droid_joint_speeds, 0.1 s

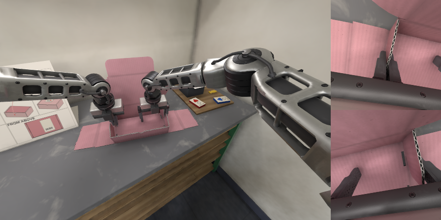R joints 97 8 -117 63 -79 64 -130, 568 -52 816, 17 0 -99, 4 -100 1, 108. L joints 104 23 -121 82 -84 60 -120, 548 127 836, 22 1 -97, 5 -100 0, 2. Torso joints 333. Base. Head -11 39. Camera 118 -18 1218, 77 -15 -62, -20 -98 0

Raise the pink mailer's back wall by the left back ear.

[0.00, 0.00, 0.00, 0.01, 0.00, 0.00, 0.01, 0.00, 0.11, 0.11, -0.16, 0.45, -0.48, -0.31, 0.53, 1.00, 0.000, 0.000, 0.000, 0.00, 0.00, 0.00]
